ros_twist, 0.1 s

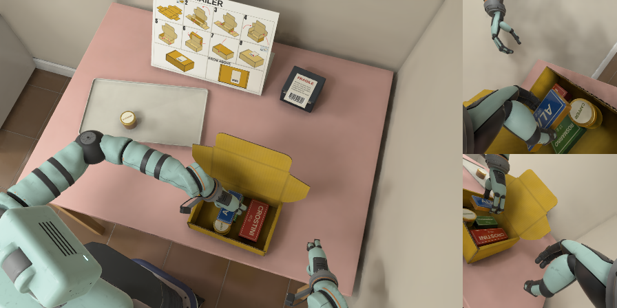R 427 -451 963, 15 7 -99, 90 39 16, 35, tips 13 16 104, 17 63 105, 3 63 105. L 462 -188 887, 13 3 -99, -14 99 1, 40, tips 13 -12 104, 18 -65 105, 3 -65 105. Base. Camera 186 -351 2080, 33 19 -93, 49 -87 0

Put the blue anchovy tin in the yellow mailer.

right_twist: {linear: {x: 0.000, y: 0.000, z: 0.000}, angular: {x: 0.00, y: 0.00, z: 0.00}}
right_gripper: {position: 0.035}
right_thumb: {thumb_x: 0.000, thumb_y: 0.000, thumb_z: 0.000}
right_index: {index_x: 0.000, index_y: 0.000, index_z: 0.000}
right_middle: {middle_x: 0.000, middle_y: 0.000, middle_z: 0.000}
left_twist: {linear: {x: 0.040, y: -0.193, z: -0.004}, angular: {x: 0.03, y: -0.01, z: 0.04}}
left_gripper: {position: 0.026}
left_thumb: {thumb_x: 0.000, thumb_y: 0.000, thumb_z: 0.000}
left_index: {index_x: 0.000, index_y: 0.000, index_z: 0.000}
left_middle: {middle_x: 0.000, middle_y: 0.000, middle_z: 0.000}
cmd_vel: {linear: {x: 0.000, y: 0.000}, angular: {z: 0.00}}
